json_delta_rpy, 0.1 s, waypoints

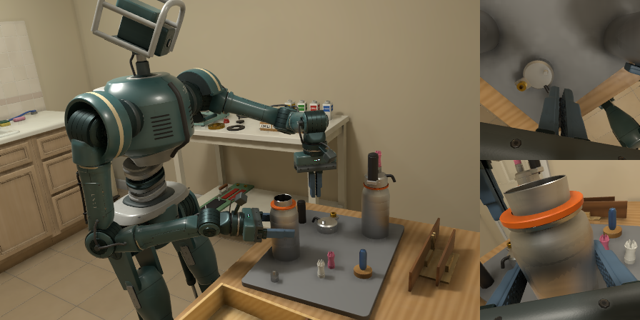R 461 9 103, 80 57 -16, 58 -82 0, 75. L 491 142 150, -1 -2 -100, -80 -60 2, 5. Base. Camera 909 -864 631, -52 79 -32, 85 53 -9

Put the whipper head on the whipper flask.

{"right": {"position": {"x": -0.4, "y": -0.1, "z": -0.2}, "rotation": {"roll": 0.0, "pitch": -0.1, "yaw": 0.0}, "grip": 0.60}, "left": {"position": {"x": 16.6, "y": 35.0, "z": -38.1}, "rotation": {"roll": 0.1, "pitch": -0.1, "yaw": -8.0}, "grip": 0.53}, "base": {"forward": -0.1, "left": 0.0, "turn_left": 0.0}}
